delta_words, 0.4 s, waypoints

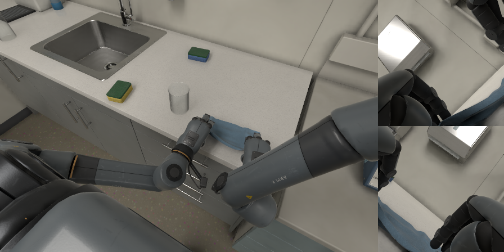R 187 526 328, 19 77 61, 23 -64 74, 6, tips 16 35 123, 24 56 126, 6 59 124, -13 41 63. L 60 524 404, 29 61 73, -37 78 -50, 6, tips 17 -35 123, 24 -58 125, 6 -57 123, -13 -40 62. Camera 555, 0 79 62, 100 0 0

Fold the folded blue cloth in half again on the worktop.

R right 0 open 16t501492500i501510499m500508501r500499503 L right 0 open 16t500508500i501492500m500491502r500500503
